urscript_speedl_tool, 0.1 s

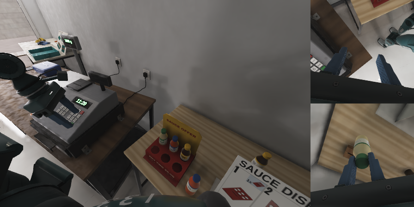R 659 423 1, 0 100 2, -100 0 4, 25. L -300 320 308, 33 94 7, 17 2 -98, 61. Base. Camera 626, 0 64 77, 100 0 0

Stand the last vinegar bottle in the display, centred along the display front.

speedl(in_tool([-0.011, 0.007, -0.199, 0.00, 0.03, -0.04]), a=5) # right
rq_move(211) # right
speedl(in_tool([0.000, 0.000, 0.000, 0.00, 0.00, 0.00]), a=5) # left
rq_move(113) # left
set_base([0.000, 0.000, 0.00])
